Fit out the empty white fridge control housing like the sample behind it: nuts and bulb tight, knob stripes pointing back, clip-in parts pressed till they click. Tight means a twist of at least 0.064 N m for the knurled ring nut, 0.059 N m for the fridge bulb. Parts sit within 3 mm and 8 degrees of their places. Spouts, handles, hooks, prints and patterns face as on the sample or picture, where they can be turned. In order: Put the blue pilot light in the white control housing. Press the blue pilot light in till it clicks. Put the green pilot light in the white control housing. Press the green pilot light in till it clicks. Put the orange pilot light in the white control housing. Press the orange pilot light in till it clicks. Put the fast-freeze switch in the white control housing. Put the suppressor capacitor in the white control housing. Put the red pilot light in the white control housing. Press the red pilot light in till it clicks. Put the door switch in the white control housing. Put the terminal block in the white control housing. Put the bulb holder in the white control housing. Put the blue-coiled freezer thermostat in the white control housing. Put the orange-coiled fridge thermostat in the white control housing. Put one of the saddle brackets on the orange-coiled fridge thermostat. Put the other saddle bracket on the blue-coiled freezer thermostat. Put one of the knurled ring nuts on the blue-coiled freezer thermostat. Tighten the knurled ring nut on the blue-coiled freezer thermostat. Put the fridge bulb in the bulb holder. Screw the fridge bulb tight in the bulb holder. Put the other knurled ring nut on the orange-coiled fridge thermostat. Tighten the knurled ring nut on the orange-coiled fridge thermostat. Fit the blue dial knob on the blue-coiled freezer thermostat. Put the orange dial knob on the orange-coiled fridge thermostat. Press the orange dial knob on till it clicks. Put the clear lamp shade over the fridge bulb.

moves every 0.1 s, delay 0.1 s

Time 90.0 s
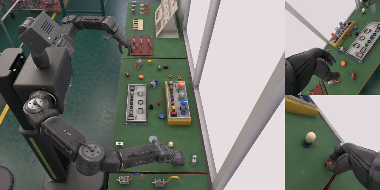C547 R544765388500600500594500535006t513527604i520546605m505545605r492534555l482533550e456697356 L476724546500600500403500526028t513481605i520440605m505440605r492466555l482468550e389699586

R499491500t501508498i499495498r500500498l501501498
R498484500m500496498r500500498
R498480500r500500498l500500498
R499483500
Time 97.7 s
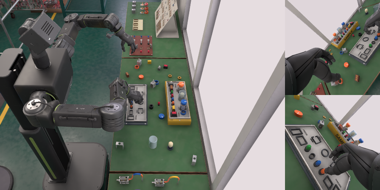C547 R492758477499600500594501534031t512516606i520559606m505560605r492534555l482533550e472689397 L482720548499600500403499525037t513485605i520436605m505436605r492466555l482468550e395696586

R495445477500501499500t500504499e490455477 L559501519500495499500
R493447464e484452467 L560506519501495499500
R492452454e479459457 L560510519501495499500
R491460446500501500500t500501499e474469447 L559515519501495499500
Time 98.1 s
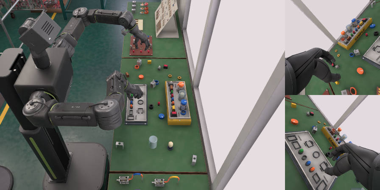C547 R491740471500600501594500533029t512518605i520559606m505560605r492534555l482533550e469675389 L503720555499600499402499520037t512486605i520435605m505435605r492466555l482468550e410685584

R490466441500502501500e470481442 L558519518501494499500
R489472437499502501500e466490440 L556525518501494498500
R489477435e461497438 L553532517501495498500
R489482434499501500500e456503439 L546541515501495498500
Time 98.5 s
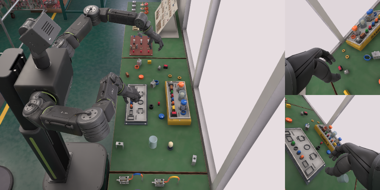C547 R488727451500600501595500531028t512519604i520559606m505560605r492534555l482533550e459666369 L524726562498600499401499514038t512486605i520435605m505435605r492466555l482468550e428680578

R489485433500502500500e450509441 L539547513501495499500
R489488432e445516445 L530552510501495499500
R488490432499502501500e441521448 L521554507501496499500
R488492432e438526454 L511549504501497499500
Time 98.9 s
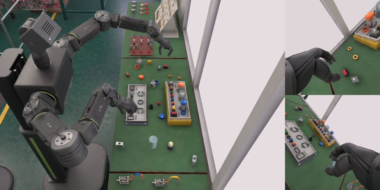C547 R485722427501600501596499529028t512519604i520559606m505560605r492534555l482533550e442669347 L539742567499600499400499508038t512486605i520435605m505435605r492466555l482468550e443685570

R488494432499502501500 L504539502501498499500
R488495431 L500523501
R488497431 L499511500
R489498431500502500500
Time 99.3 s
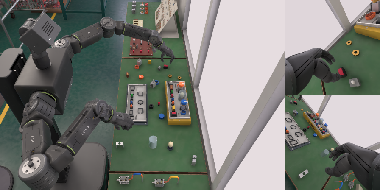C547 R481719404500600501596500528028t512519604i520559606m505560605r492534555l482533550e419680332 L542756568499600500400499505038t512486605i520435605m505435605r492466555l482468550e448692566

R489500431 L499500500
R489502434
R490506438499501501500
R492511452
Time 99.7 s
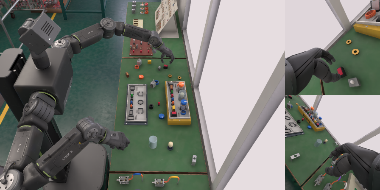C547 R478719380500600501596499526028t512519604i520559606m505560605r492534555l482533550e398694327 L542757568500600500400500505038t512486605i520435605m505435605r492466555l482468550e448693565

R494515467
R496512483499501500500
R498507493
hold
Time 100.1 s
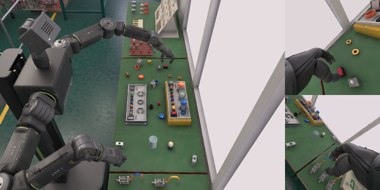C547 R476723366500600501597500526028t512519604i520559606m505560605r492534555l482533550e388699328 L542757568500600500400500505038t512486605i520435605m505435605r492466555l482468550e448693565

hold
hold
L498500500500504499500
L497501501500508499500
L497502501500511500500
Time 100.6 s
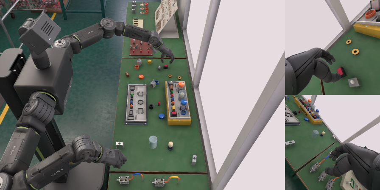C547 R476724366500600500597500525028t512519604i520559606m505560605r492534555l482533550e388699328 L542757568500600500400500506038t512486605i520435605m505435605r492466555l482468550e448693566

L497503501500511500500
L497506501499508500500
L498509501
L498514500
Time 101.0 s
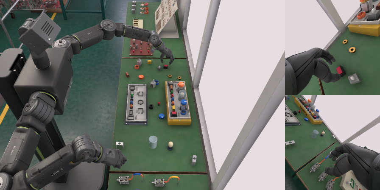C547 R476724366500600500597500525028t512519604i520559606m505560605r492534555l482533550e388699328 L542759568500600500402500519038t512486605i520435605m505435605r492466555l482468550e448696565

L499517500
L499515500
L499511500
L499506499
